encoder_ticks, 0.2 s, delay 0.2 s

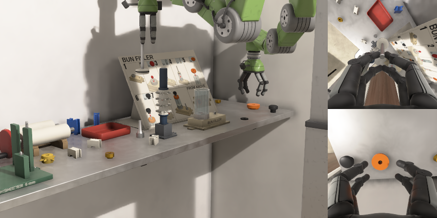R joints 43 28 19 51 139 120 103, 471 -561 76, 0 0 -100, 99 -12 0, 63, tips 18 -40 146, 18 40 146, -18 39 146, -18 -40 147. L joints -16 18 88 11 109 160 -103, 558 66 339, 0 1 -100, 67 -74 -1, 6, tips 18 10 146, 18 -11 146, -18 -5 145, -18 5 145. Torso joints 839. Base. Camera -594 1458 466, 60 -77 -20, -79 -61 0
2538,2362,2263,2627,3631,3417,3215,63,18,-40,146,18,40,146,-18,39,146,-18,-40,147,1870,2256,3045,2174,3285,3870,875,6,18,10,146,18,-11,146,-18,-5,145,-18,5,145,839,0,0,2048

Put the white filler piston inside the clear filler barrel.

2538,2361,2263,2628,3630,3418,3215,64,18,-40,146,18,40,146,-18,39,146,-18,-41,147,1715,2250,3007,2221,3281,3879,956,0,18,-6,137,18,14,134,-18,16,133,-18,-16,133,839,0,0,2048
